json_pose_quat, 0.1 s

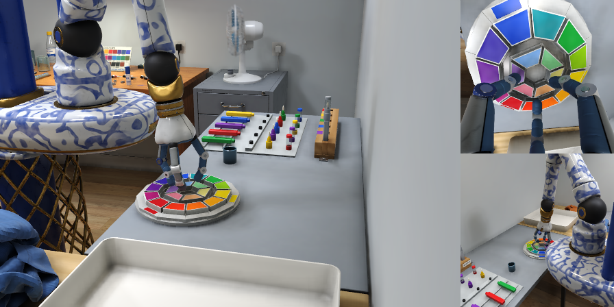R 374 -145 839, 17 -6 -98, 93 -33 18, 50, tips 0 -39 150, 26 15 146, -26 15 146. Base. Camera 716 -1038 1253, -24 91 -35, 97 25 -1
{"arm": {"position": [0.374, -0.145, 0.839], "rotation": [0.075, 0.813, 0.575, 0.053], "gripper": 0.050, "thumb": [0.000, -0.039, 0.150], "index": [0.026, 0.015, 0.146], "middle": [-0.026, 0.015, 0.146]}, "base": [0.000, 0.000, 0.000]}

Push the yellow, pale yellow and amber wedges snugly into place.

{"arm": {"position": [0.376, -0.144, 0.845], "rotation": [0.077, 0.813, 0.575, 0.055], "gripper": 0.046, "thumb": [0.000, -0.032, 0.147], "middle": [-0.026, 0.015, 0.147]}}
